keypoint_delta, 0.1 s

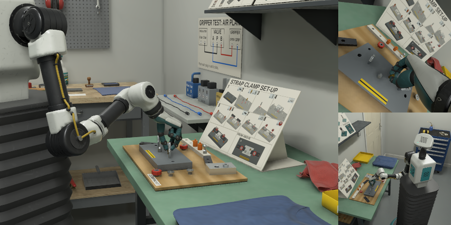R 0 416 1510, 0 100 0, 88 0 47, 3, tips 15 38 124, 24 56 126, 6 55 125, -10 43 56, -22 42 51. Base. Camera 481, 0 19 98, 100 0 0

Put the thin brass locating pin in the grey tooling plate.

R500502501503501501495501497t502510496i498491497m500497498r500500500l501499501 B500500500
